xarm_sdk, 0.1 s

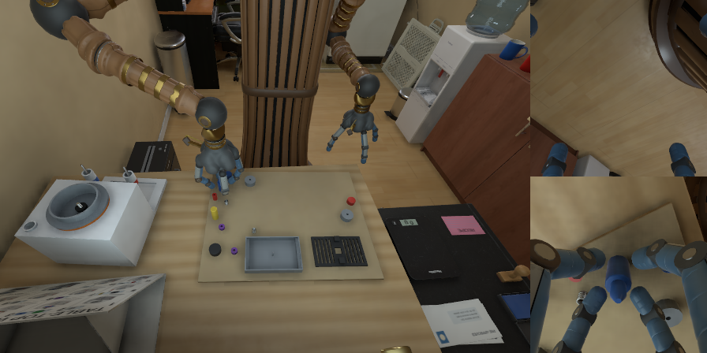R 498 -230 827, 0 0 -100, -33 95 0, 45, tips 0 -32 179, 33 0 179, 0 32 179, -33 0 179. L 201 323 752, 0 11 -99, 20 -97 -10, 195, tips 0 110 179, 110 0 179, 0 -110 179, -110 0 179. Base. Camera 1036 -111 1492, -65 4 -76, 1 100 4
right.set_servo_cartesian([498.1, -229.5, 826.9, -179.8, -0.3, -160.9])
right.set_gripper_position(197)
right.move_thumb(0.0, -32.4, 178.8)
right.move_index(32.7, -0.2, 178.8)
right.move_middle(-0.1, 32.5, 178.8)
right.move_ring(-32.6, -0.2, 178.9)
left.set_servo_cartesian([200.7, 322.6, 751.6, -174.0, -1.1, 11.7])
left.set_gripper_position(850)
left.move_thumb(0.0, 109.8, 178.8)
left.move_index(109.8, 0.0, 178.8)
left.move_middle(0.0, -109.9, 178.8)
left.move_ring(-109.9, 0.0, 178.8)
base.move(0.0, 0.0, 0.0)

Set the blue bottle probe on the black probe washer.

right.set_servo_cartesian([498.2, -229.3, 826.9, -179.8, -0.2, -160.9])
right.set_gripper_position(172)
right.move_thumb(0.0, -28.4, 178.8)
right.move_index(28.7, -0.2, 178.8)
right.move_middle(-0.1, 28.5, 178.8)
right.move_ring(-28.6, -0.2, 178.9)
left.set_servo_cartesian([200.8, 322.8, 751.5, -174.0, -1.1, 11.7])
base.move(0.1, 0.2, 0.0)
